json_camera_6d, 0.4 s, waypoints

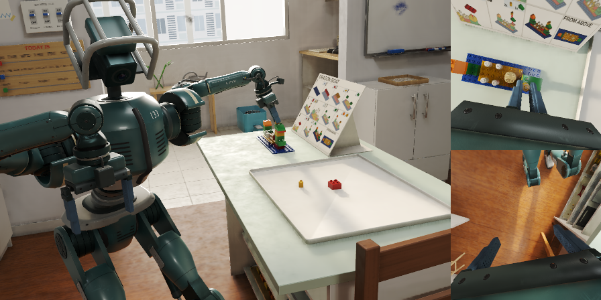R -249 136 859, 7 95 31, 72 -26 65, 110. L 212 -127 1736, 42 84 35, 20 29 -94, 15. Base. Camera 558, -7 -95 -31
{"right": {"position": [-0.249, 0.136, 0.859], "rotation": [-0.694, -0.175, 0.698, 0.717, -0.260, 0.647], "gripper": 0.110}, "left": {"position": [0.212, -0.127, 1.736], "rotation": [0.884, -0.465, 0.045, 0.200, 0.290, -0.936], "gripper": 0.015}, "base": [0.000, 0.000, 0.000]}

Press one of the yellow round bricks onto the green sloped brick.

{"right": {"position": [-0.249, 0.135, 0.859], "rotation": [-0.694, -0.176, 0.698, 0.717, -0.260, 0.647], "gripper": 0.110}, "left": {"position": [0.212, -0.126, 1.739], "rotation": [0.886, -0.461, 0.050, 0.200, 0.284, -0.938], "gripper": 0.000}, "base": [0.000, 0.000, 0.000]}
